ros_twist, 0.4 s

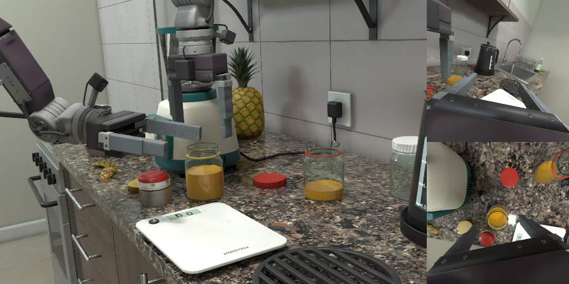R 505 -356 139, 0 0 -100, -36 -93 0, 110. L 345 -372 153, -11 -99 -12, -99 11 1, 110. Camera -389 -684 327, 92 32 -22, 31 -95 -6

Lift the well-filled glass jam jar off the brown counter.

right_twist: {linear: {x: 0.000, y: 0.000, z: 0.000}, angular: {x: 0.00, y: 0.00, z: 0.00}}
right_gripper: {position: 0.110}
left_twist: {linear: {x: -0.004, y: -0.042, z: -0.021}, angular: {x: -0.21, y: -0.01, z: 0.23}}
left_gripper: {position: 0.110}
